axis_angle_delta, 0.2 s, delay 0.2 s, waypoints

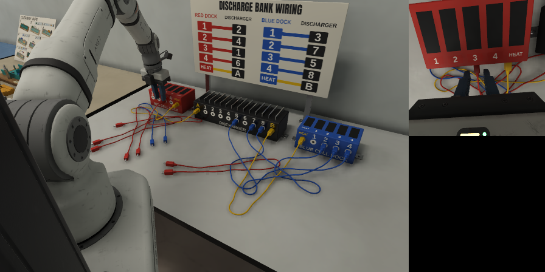R 741 -188 831, 7 -7 -99, -71 -70 0, 26. Base. Camera -309 -173 1316, 82 -15 -56, -21 -98 -4

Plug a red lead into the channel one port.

position: -2.1 4.9 1.6; rotation: 0.03 0.04 1.00 33.2
base: 0.0 0.0 0.0
